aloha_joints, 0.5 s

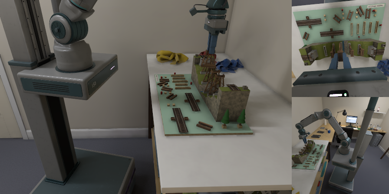R joints 10 38 30 87 -20 61 10, 614 105 221, 0 1 -100, -27 96 1, 14. Torso joints 554. Base. Camera 548 -745 440, -21 86 -47, 97 23 0
[0.167, 0.658, 0.529, 1.524, -0.355, 1.056, 0.177, 0.13, 0.554, 0.000, 0.000, 0.000]

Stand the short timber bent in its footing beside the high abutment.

[0.244, 0.820, 0.479, 1.322, -0.387, 1.090, 0.014, 0.11, 0.555, 0.000, 0.000, 0.000]
